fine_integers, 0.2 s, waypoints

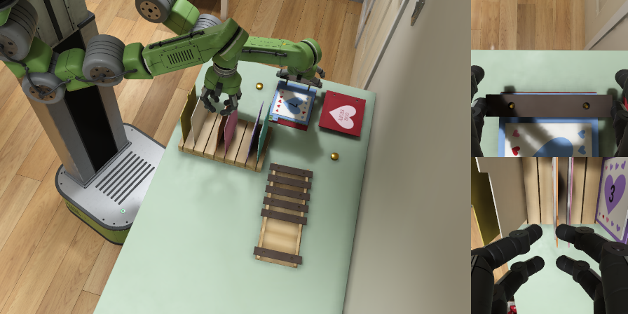R 467 90 231, -5 -2 -100, 94 34 -6, 12, tips 19 -14 147, 18 14 147, -18 14 146, -18 -14 146. L 534 474 61, -16 46 -87, 95 32 0, 126, tips 18 73 146, 18 -73 147, -18 -74 146, -18 74 146. Base. Camera 904 -540 1219, -26 45 -85, 81 58 6
46687,8961,23080,-17844,-25456,739,1218,1878,-1411,14689,1842,1407,14664,-1842,1437,14640,-1842,-1368,14610,53367,47443,6089,-15759,-21866,-4096,12610,1826,7298,14643,1842,-7263,14680,-1842,-7375,14612,-1842,7372,14609,0,0,0

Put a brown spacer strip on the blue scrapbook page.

46718,8870,23072,-17730,-25532,730,1196,1877,-1372,14636,1842,1339,14583,-1842,1416,14669,-1842,-1354,14603,53424,47419,3000,-15770,-21864,-4110,12610,1826,8098,14243,1842,-8063,14280,-1842,-5874,15012,-1842,5871,15009,-19,27,12
